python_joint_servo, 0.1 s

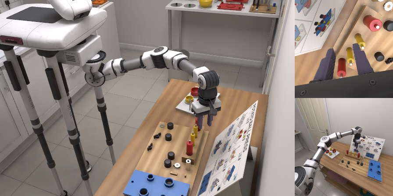R joints -20 106 89 64 76 98 2, 848 -145 173, -1 1 -100, -74 -67 0, 34. Torso joints 606. Base. Camera 1005 -1051 967, -34 74 -58, 92 38 -6
arm.servo_j([-0.346, 1.854, 1.552, 1.124, 1.322, 1.718, 0.039])
arm.gripper.move(0.034)
torso.move(0.606)
base.move(0.000, 0.000, 0.000)

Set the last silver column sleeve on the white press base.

arm.servo_j([-0.250, 1.834, 1.564, 1.141, 1.333, 1.695, 0.035])
